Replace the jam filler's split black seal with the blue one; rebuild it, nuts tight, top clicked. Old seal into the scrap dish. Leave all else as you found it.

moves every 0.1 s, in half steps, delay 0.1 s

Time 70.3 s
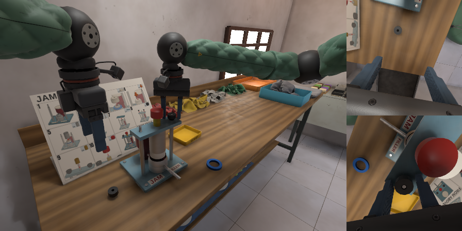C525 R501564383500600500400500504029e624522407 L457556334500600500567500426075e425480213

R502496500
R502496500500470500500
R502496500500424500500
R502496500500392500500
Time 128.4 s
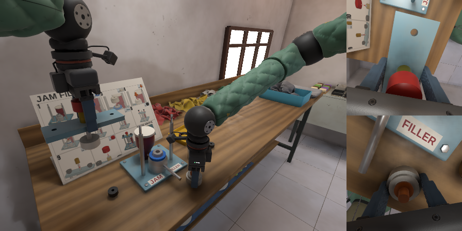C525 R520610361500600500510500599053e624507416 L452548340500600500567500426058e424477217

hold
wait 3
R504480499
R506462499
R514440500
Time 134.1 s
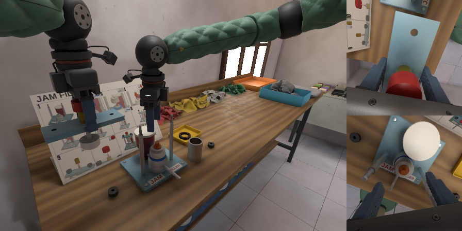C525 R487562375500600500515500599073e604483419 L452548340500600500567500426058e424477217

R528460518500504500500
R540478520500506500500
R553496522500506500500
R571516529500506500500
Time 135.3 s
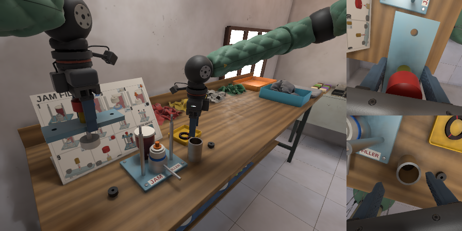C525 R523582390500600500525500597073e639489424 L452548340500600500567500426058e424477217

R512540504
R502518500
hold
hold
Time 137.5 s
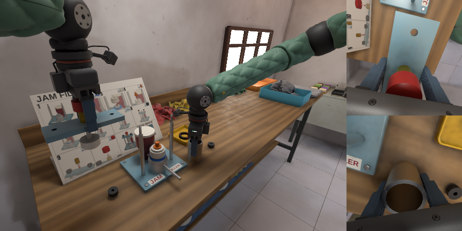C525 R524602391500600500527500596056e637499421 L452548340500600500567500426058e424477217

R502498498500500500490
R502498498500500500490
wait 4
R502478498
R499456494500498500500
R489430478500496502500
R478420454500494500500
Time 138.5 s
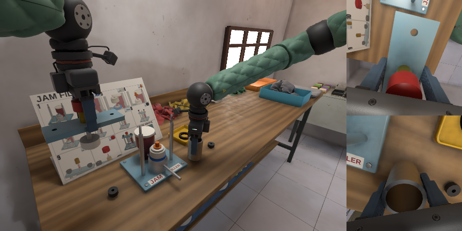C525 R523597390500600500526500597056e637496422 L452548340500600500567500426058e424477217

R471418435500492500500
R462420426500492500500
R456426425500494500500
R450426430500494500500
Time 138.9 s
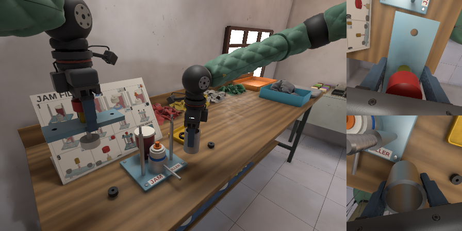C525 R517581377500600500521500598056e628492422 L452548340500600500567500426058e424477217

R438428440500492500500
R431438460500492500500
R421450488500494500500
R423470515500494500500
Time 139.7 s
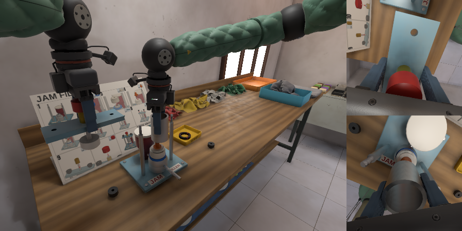C525 R490569373500600500512500599056e605488418 L452548340500600500567500425058e424477217

R504530503
R504528499
R502518498
R502504498
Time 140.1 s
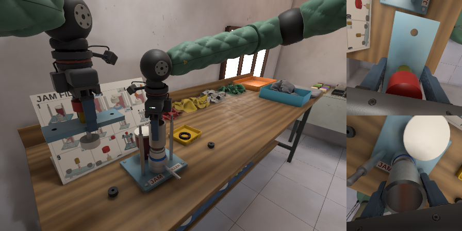C525 R489576373500600500511500599056e605491417 L452548340500600500567500426058e424477217

hold
hold
hold
R504500501
R504504501
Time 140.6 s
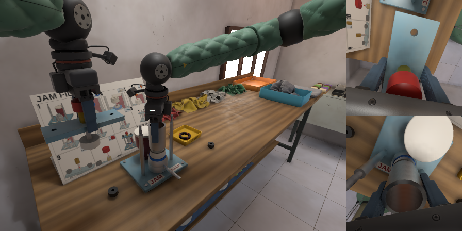C525 R489576373500600500511500599056e605491417 L452548340500600500567500426058e424477217

R502506498
R502504498
R502504500
R504502501
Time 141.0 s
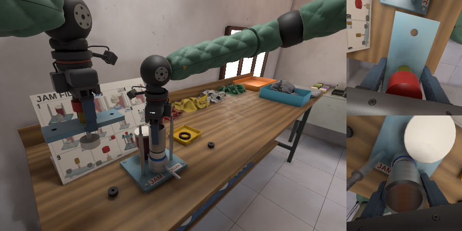C525 R489578373500600500511500599056e605492416 L452548340500600500567500426058e424477217

R504502501
R504502499
R502500498
R502500498
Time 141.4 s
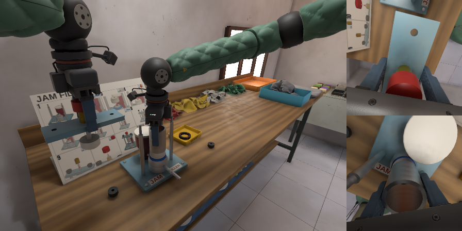C525 R489579373500600500511500599056e605493416 L452548340500600500567500426058e424477217

hold
hold
R502496500
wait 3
R504494499
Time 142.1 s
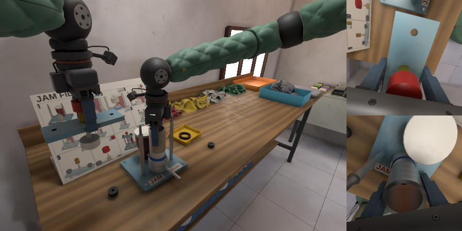C525 R489579373500600500511500599056e605493416 L452548340500600500567500426058e424477217

hold
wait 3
R502498500500500500517
hold
hold
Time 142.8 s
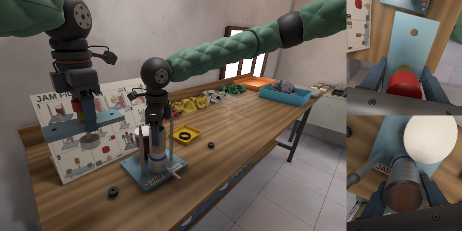C525 R489579373500600500511500599056e605493416 L452548340500600500567500426058e424477217

hold
hold
hold
R504488499
R504472499
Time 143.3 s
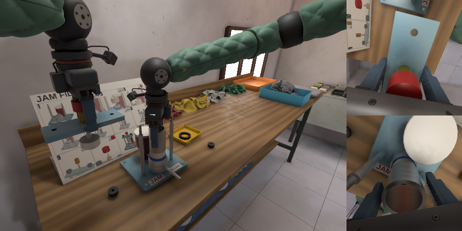C525 R489579373500600500511500599073e605492416 L452548340500600500567500426058e424477217

R502452498
R502440500
R508432503 L509490505
R517428511500504500500 L522486517
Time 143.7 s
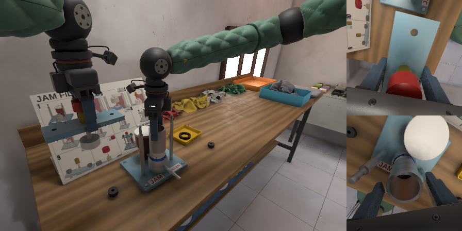C525 R489570373500600500511500599073e606487418 L452548340500600500567500426058e424477217

R530430527500510500477 L539478536
R551444540500512500500 L557472553
R571468553500510500500 L570470563
R585500557500510500500 L575470568e512504595
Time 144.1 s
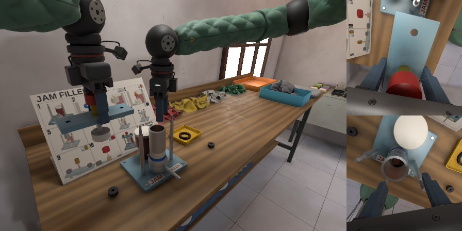C525 R496557379499600500517500598050e617481423 L461545348500600500567500426058e425478230

R589526554500510500500 L577474568e516504597
R588546549500512500500 L579480570e522510600
R581558542500510498500 L577494566e526516597
R579568540500510498500 L577510566e530520597
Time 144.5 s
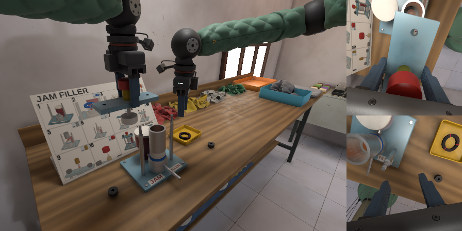C525 R514564391499600500525500597050e635483426 L476541362500600500567500426058e429479248

R574570535500510500500 L567526554e531526581
R572574535500512500500 L553540538e529534563
R568578534500512500500 L533544521e522532540
R564576534500510500500 L513538506e515526522
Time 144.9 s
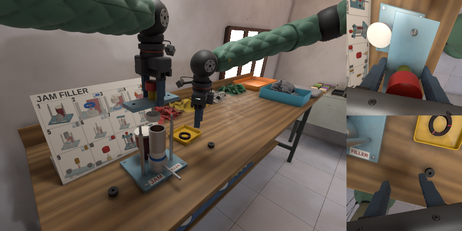C525 R529580398500600500532500595050e649488425 L489548373500600499567500426058e434484260

R561578537500510500500 L502524498
R555576538500510500500 L499508496
R543568537502510500500
R529554524502508500500
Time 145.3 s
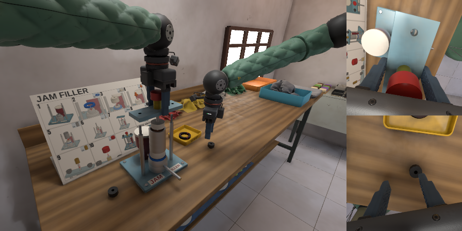C525 R542596407500600500539500592050e658493423 L490553374500600500567500426058e435486260

R514534514500506500500
R504514503
hold
hold
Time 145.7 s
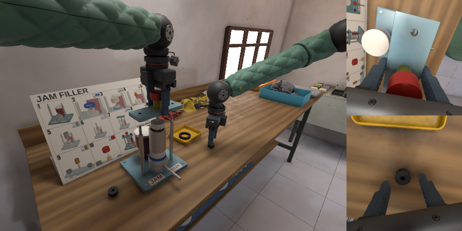C525 R544603410500600499542501591050e659495422 L490554374500600500567500426058e435486260

hold
hold
hold
R499496496 L499494496
R497496495 L497494493
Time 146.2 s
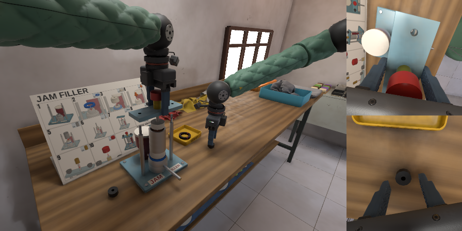C525 R544603409500600500542500591050e659495422 L490553374500600500567500426058e435486260

hold
hold
hold
hold
L502498498
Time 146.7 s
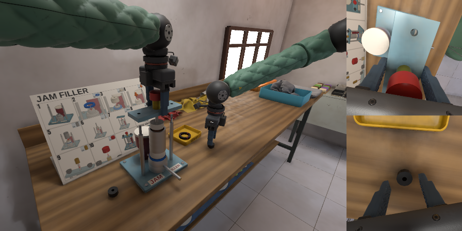C525 R544603409500600500542500591050e659495422 L490553373500600500567500426058e435486260

L502502498
L500506498
L499506496
L501506496
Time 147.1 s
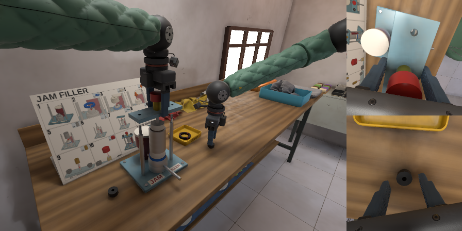C525 R544603409500600500542500591050e659495422 L490555373500600500567500426058e435487260

L501506496
L501506496
L499506496
L500506498
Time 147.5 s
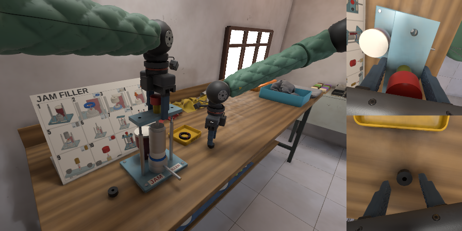C525 R544603409500600500542500591050e659495422 L490557373500600500567500425058e435488260

L500506498
L500506498
L499506496
L501506496
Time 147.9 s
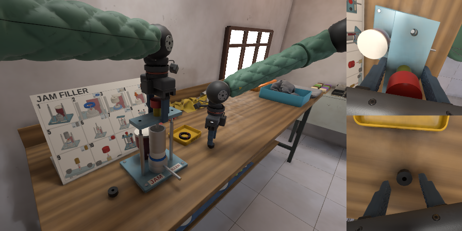C525 R544603409500600500542500591050e659495422 L490560373500600500567500426058e436490260

L501504496
L500504498
L500506498
L501506496
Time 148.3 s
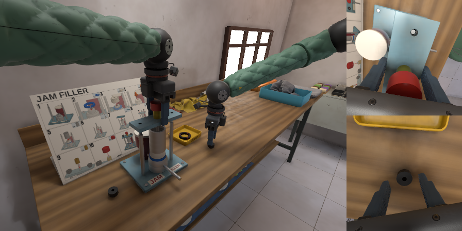C525 R544603409500600500542500591050e659495422 L490562373500600500567500426058e436491260

L501506496
L501506496
L501506496
L501506496
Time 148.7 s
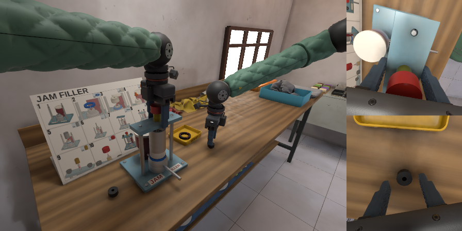C525 R544603409500600500542500591050e659495422 L490565373500600500567500426058e436492260

L501506496
L500506498
L500506498
L501506496
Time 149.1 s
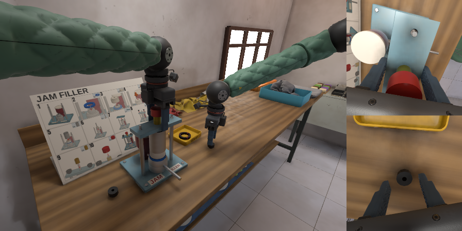C525 R544603409500600500542500591050e659495422 L490567373500600500567500425058e437493260

L499504496
L499502496
hold
L500494498
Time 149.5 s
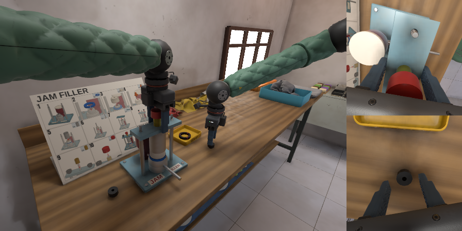C525 R544603409500600500542500591050e659495422 L490568373500600500567500426058e437494260

hold
hold
hold
hold
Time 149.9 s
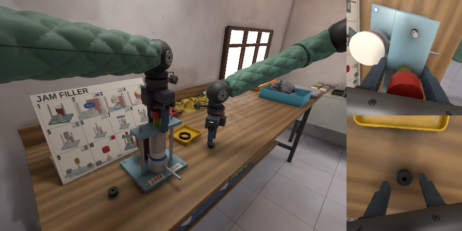C525 R544603409500600500542500591050e659495422 L490568373500600500567500426058e437494260

hold
L501498496500500500517
hold
hold
hold
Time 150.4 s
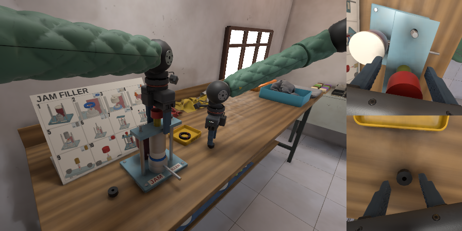C525 R544603409500600500542500591050e659495422 L490568373500600500567500426075e437494260

hold
R501506496 L501484496
R501520496500498500500 L499468496
R503528496 L492462489
R501528496 L483468479500498500475
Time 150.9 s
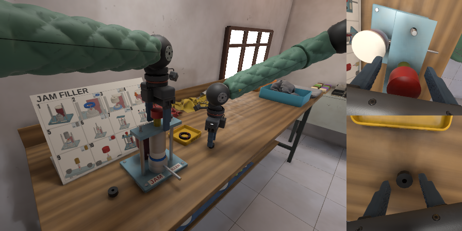C525 R544607409500600499541501591050e658497422 L489563373500600499567500426075e436492259

R501518496 L465472461500494500500
L446474442500490500500
L430486429500490500500
L424502428500490500500e478490426
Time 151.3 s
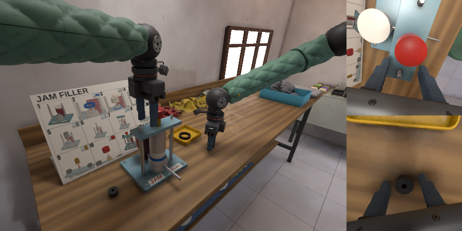C525 R544610409500600499541501591050e657498421 L479559363500600500571500429050e431489246

L422526436500490500500e486498433
R500498500 L427548447500488500500e494512445
L438570456500488500500e502526460
L447584464500488500500e506534471
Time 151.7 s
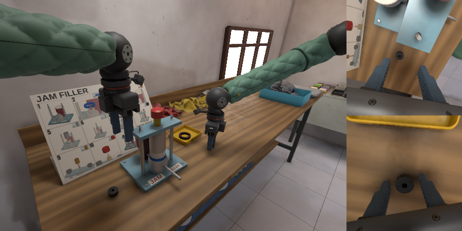C525 R544610409500600499541500591050e657498421 L464569352500600500576500435050e429490232

L461594474500490500500e510540487
L473600478502490500500e515546496
L485600480502490502500e518548503
L495598477500490502500e519548505
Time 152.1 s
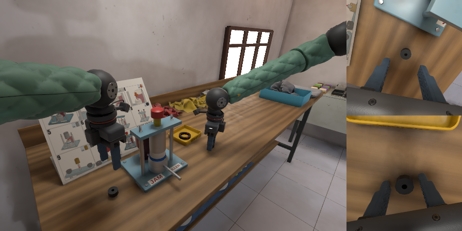C525 R544609409500600499541501591050e657498421 L457589347500600500581500441050e431498228

L503578482500492500500e517542509
L506558487500494500500e515534510
L505528495502496500500e508518511
L503510496e506512511
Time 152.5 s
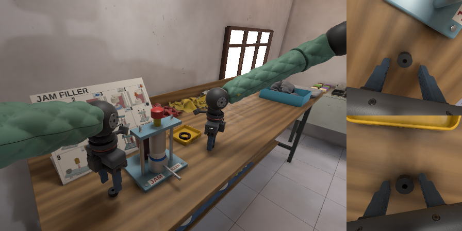C525 R544610409500600500541501591050e657498421 L458603344500600500584500445050e433504228

L500498498
hold
R500496498500500500460
R500496498500500500460
R500498498502500500460
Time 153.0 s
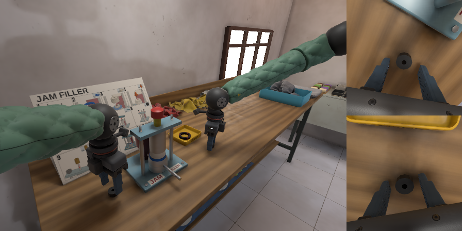C525 R544609409500600499541501591048e657498421 L458603344500600500584500445050e433504227

R502498498502500500463
R502498498500500500500
hold
hold
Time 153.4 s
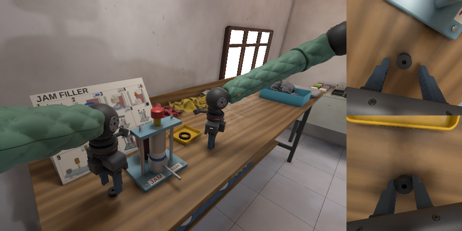C525 R544609409500600500541500591028e657498421 L458603344500600500584500445050e433504227

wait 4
L502498500
hold
hold
hold
R500480498
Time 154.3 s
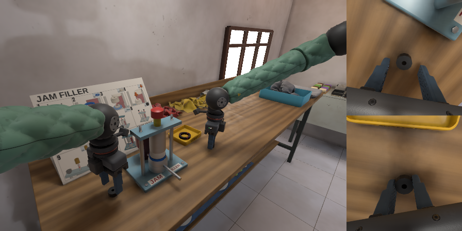C525 R544609409500600500541500591028e657498421 L458603345500600500584500445050e433504228

R495460495500496500500
R478438487500494500500
R463426478500492500500
R448418470500490500500
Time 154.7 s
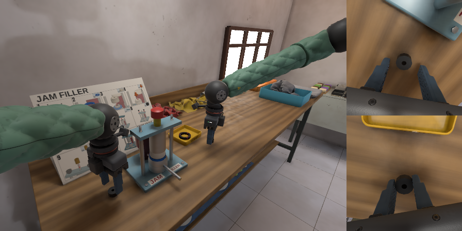C525 R540599407500600500538501592028e656494423 L458603345500600500584500445050e433504227

R440416467500488500500
R434412466500488500500
R436412468500488500500
R438410469500488500500
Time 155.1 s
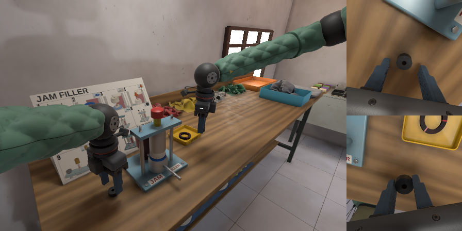C525 R527582401500600500530501595028e646489425 L458603345500600500584500445050e433504228

R440410467500488500500
R442410465500490500500
R444412466500490500500
R441420459500488500500
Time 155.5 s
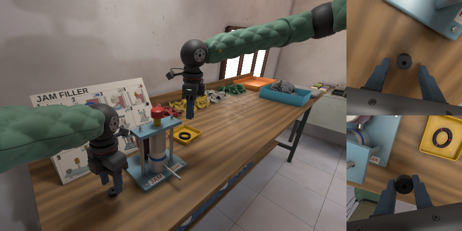C525 R515564394500600500523500597028e635483426 L458603345500600500584500445050e433504227

R437432450500488500500e416476494
R441458449500490500500
R452482457500492500500
R470504469500492500500
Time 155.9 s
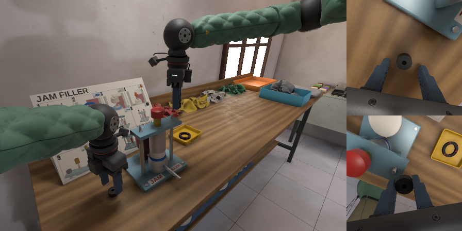C525 R502555385500600500515500599028e621479425 L458603344500600500584500445050e433504227

R488514486500492500500
R502512498
hold
R504498499
